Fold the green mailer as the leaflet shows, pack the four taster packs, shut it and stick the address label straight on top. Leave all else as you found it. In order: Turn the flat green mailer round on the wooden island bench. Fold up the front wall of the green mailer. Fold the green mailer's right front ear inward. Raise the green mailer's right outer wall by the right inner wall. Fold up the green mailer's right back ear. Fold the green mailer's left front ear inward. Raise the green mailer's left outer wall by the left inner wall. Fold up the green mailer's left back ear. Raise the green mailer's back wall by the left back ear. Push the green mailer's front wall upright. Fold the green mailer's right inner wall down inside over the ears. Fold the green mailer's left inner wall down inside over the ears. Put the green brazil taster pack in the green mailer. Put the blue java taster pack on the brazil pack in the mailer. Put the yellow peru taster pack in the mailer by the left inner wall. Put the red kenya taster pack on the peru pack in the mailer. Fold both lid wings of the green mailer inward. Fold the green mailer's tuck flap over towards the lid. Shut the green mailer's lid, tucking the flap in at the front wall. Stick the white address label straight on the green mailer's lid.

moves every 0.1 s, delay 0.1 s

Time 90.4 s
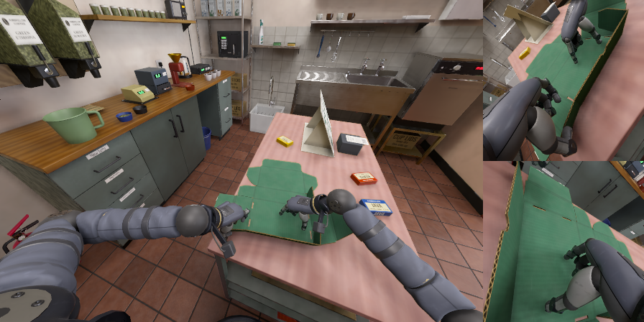C540 R549645334501600501423500564056t515499625i515595627m506544568r490540560l479539554e609610254 L495634319507599507431510428029t516483607i516423608m506456574r490460566l478461560e394594296

Ri501487501m500500497r500501498 L504520523500504500500e501498503
Rt500510501i500489501m500500497r500501498l500501499 L505509528500508500500e501491508
Rt500506501i500492501m500501498l500501499 L508501525500513500500
Rt500504501i500495501r500501499 L510498519500517500500
Rt500502500i500497500m500500501r499502500l500501500 L514496515500518500500
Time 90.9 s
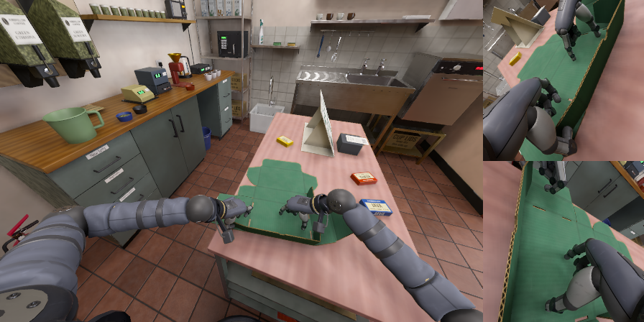C540 R548645334501600501423500564055t515500625i515595626m506545563r490541557l479541551e609610254 L498640330508599506421510439029t516483607i516423608m506456574r490460566l478461560e395592298

Rt500501500i500498500m500500502r499501501l500500502 L518496512500518500500
Rt501500500m500499503r500500502 L521496509500519499500
Rt500499500i501500500m500499503r500499503l501499503 L522497505500519500500
Rm500499504r500499503 L523498501500519500500
Rt500498499r500499503l500499503 L524499498500519500500
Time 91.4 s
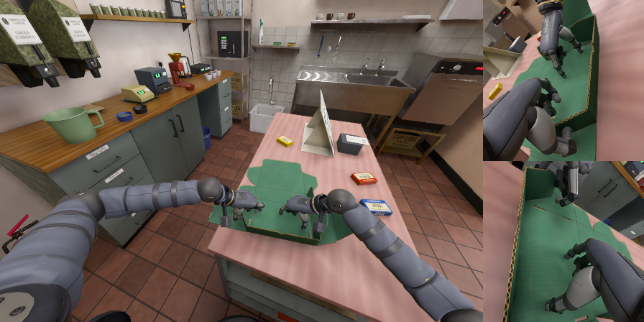C540 R549645334501600501423500564055t515499625i515596626m506544567r490541560l479540554e609610254 L507638334510599504405511470029t516484607i516423608m506456574r490460566l478461560e401587307

Ri500501500m500500503 L523501495499519500500
Rr500500502l500500502 L522502491499519500500
Rt500497500m500500502 L521502486500518500500
Rl501500501 L520504481500517500500
Rm500500501r500500501 L519506478500512500500
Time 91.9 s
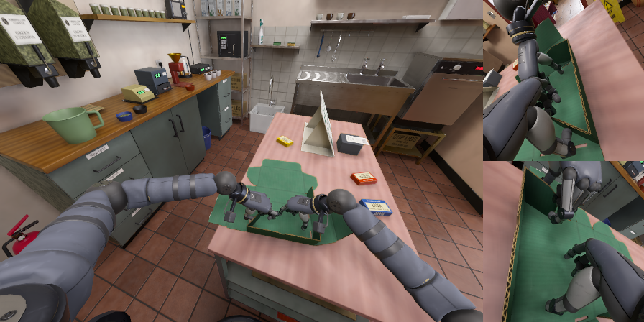C540 R549645334501600501423500564055t515499625i515596626m506543571r490541563l478540557e609610254 L519638328511599500401511504032t513486608i516423608m506455576r490460566l478461560e412586314

Rm500500501 L515507476499506500500t505496499
Ri500502500l500500501 L508505485t503498499
Rr500500501 L503503495
Rm500500501 L501502501500500500500
hold
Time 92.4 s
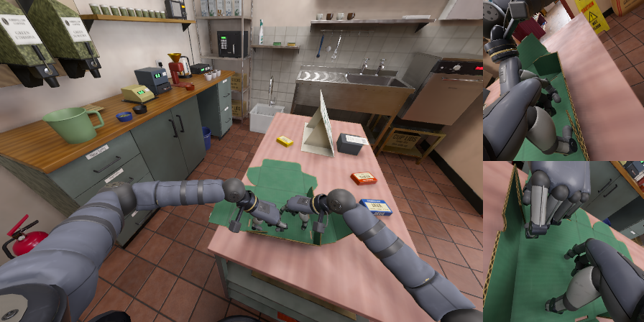C540 R549645334501600501423500564055t515500625i515596626m506543572r490541564l479539558e609610254 L524640320511599499401511513028t517482606i516423608m506456574r490460566l478461560e417589315

L500501502
L500500502t500501500
L496493508
L492484514500499500500e492486503
L488476517500494500500
L484471517499489500500t500501501
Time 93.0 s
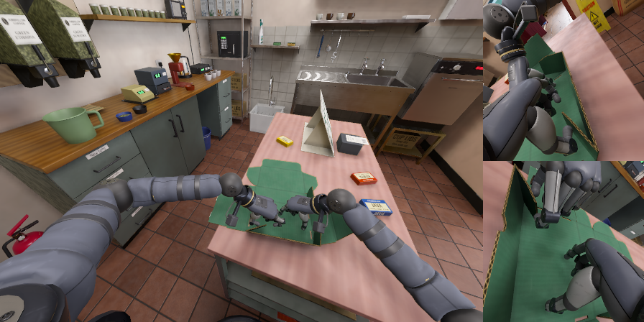C540 R548645334501600501423500564055t515500625i515596626m506543573r490541565l478539558e609610254 L521635324511599499401511512028t517483606i516423608m506456574r490460566l478461560e415586315

L478473520499491500500t499501501
L472481524t499501500
L467492527500504501500
L463501529500511501500
L461507529500512500500
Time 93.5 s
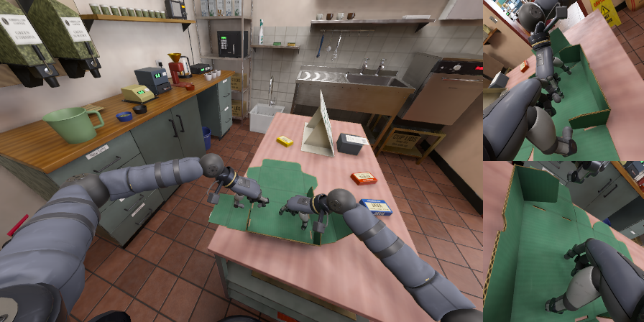C540 R549645334501600501423500564055t515500625i515596626m506543573r490541565l478539558e609610254 L506624335511599500401511506029t516484607i516423608m506456574r490460566l478461560e404578312

L460510527499510500500
L459513524499507501500
L459515522500504501500e486499489
L460519520e486499489
L463523517e489502490
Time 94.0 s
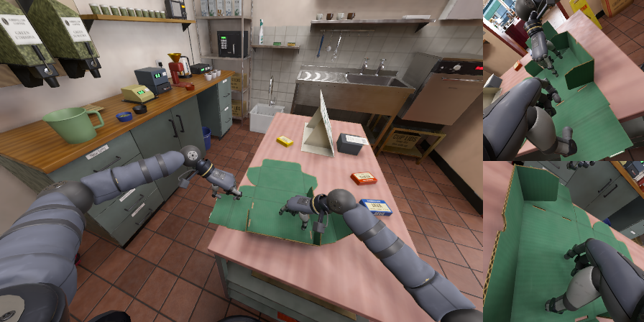C540 R549645334501600501423500564055t515500625i515596626m506543573r490541565l478539558e609610254 L483630347511599498403511520029t516484607i516423608m506456574r490460566l478461560e396579307

L474526512
L487526507
L496519503
hold
hold
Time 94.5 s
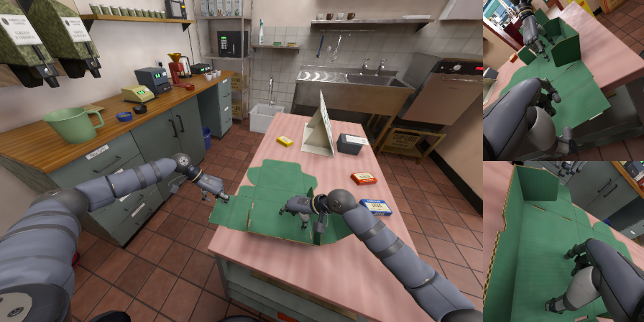C540 R549645334501600501423500564055t515499625i515596626m506543573r490541565l478539558e609610254 L473641351510599498403511520029t516484607i516423608m506456574r490460566l478461560e394582303

hold
hold
hold
L502501501
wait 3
L497510503t501493500i501505500
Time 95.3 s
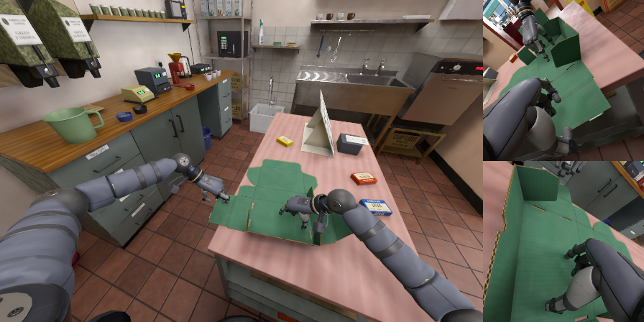C540 R548645334501600501423500564055t515499625i515596626m506543573r490541565l478539558e609610254 L473641351510599498403510520029t516484607i516423608m506456574r490460566l478461560e394582303

L493519503t501490500
L495523502t500496500i500505500
L499521502t500499500i500505500
L504513501i500505500
L506505501500500500500
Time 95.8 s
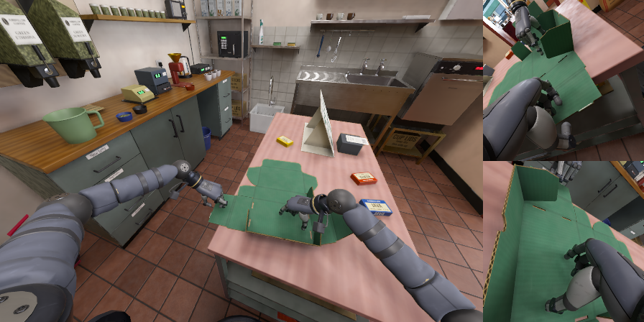C540 R549645334501600501423500564055t515500625i515596626m506543573r490541565l478539558e609610254 L472650351510599498403510520019t517477607i517430608m506456574r490460566l478461560e395585302

L508501500t500498500i500501500
L508500500t501496498i501504498m500500499r500500499l501500499
L506496501t501491497i502509497m500500497r500500497l501500497
L503490501t501488496i502511496m500500497
L505486500t500498500i499496502m500500501r500500501l500500501
